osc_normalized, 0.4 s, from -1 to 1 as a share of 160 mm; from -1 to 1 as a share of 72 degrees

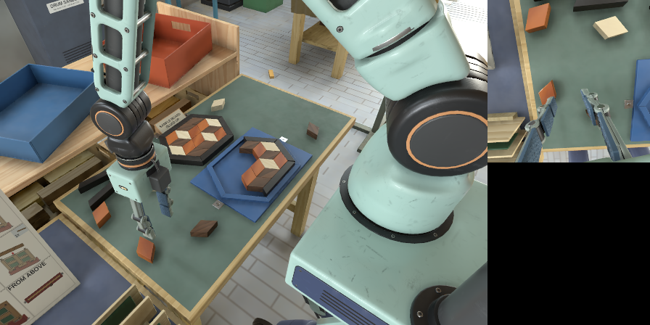R 410 151 779, 0 0 -100, 21 -98 0, 50. Base. Camera 28 350 1343, 43 -56 -71, -79 -61 0

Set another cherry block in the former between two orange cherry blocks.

[-0.009, 0.248, -0.002, 0.001, 0.000, -0.029, 0.27, 0.000, 0.000, 0.000]
